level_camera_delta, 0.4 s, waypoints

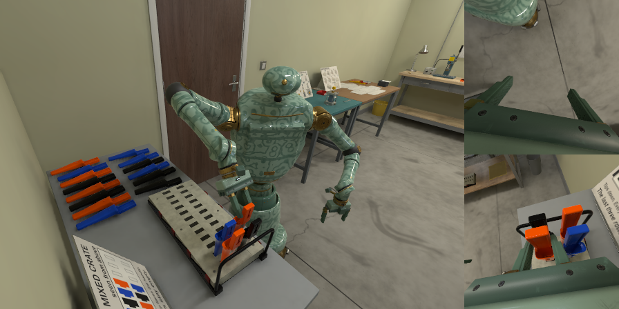R 70 525 561, 39 80 -46, -77 1 -64, 35. L 590 888 915, 0 100 0, 99 0 16, 110. Base. Camera 1515, 3 49 87, 100 -6 0

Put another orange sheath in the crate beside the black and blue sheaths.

R497529504500500500495 L500500500 B500500500
